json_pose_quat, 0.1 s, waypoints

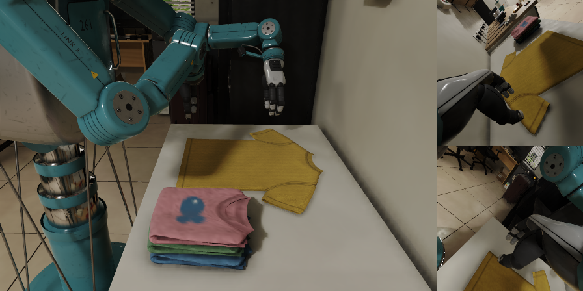R 322 134 834, -1 0 -100, -1 100 0, 36, tips 15 21 124, 21 73 126, 4 72 125. L 558 174 834, 0 0 -100, -18 98 0, 44, tips 15 -17 124, 21 -76 125, 4 -77 125. Base. Camera 421 -729 1152, -2 90 -44, 100 2 0
{"right": {"position": [0.322, 0.134, 0.834], "rotation": [0.005, 0.003, -1.000, 0.000], "gripper": 0.036, "thumb": [0.015, 0.021, 0.124], "index": [0.021, 0.073, 0.126], "middle": [0.004, 0.072, 0.125]}, "left": {"position": [0.558, 0.174, 0.834], "rotation": [0.002, 0.091, -0.996, -0.002], "gripper": 0.044, "thumb": [0.015, -0.017, 0.124], "index": [0.021, -0.076, 0.125], "middle": [0.004, -0.077, 0.125]}, "base": [0.000, 0.000, 0.000]}

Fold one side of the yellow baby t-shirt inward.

{"right": {"position": [0.322, 0.134, 0.814], "rotation": [0.000, 0.001, -1.000, -0.001], "index": [0.021, 0.073, 0.125]}, "left": {"position": [0.558, 0.174, 0.813], "rotation": [0.002, 0.092, -0.996, -0.001], "thumb": [0.015, -0.017, 0.125], "index": [0.021, -0.075, 0.125], "middle": [0.004, -0.076, 0.125]}, "base": [0.000, 0.001, 0.000]}
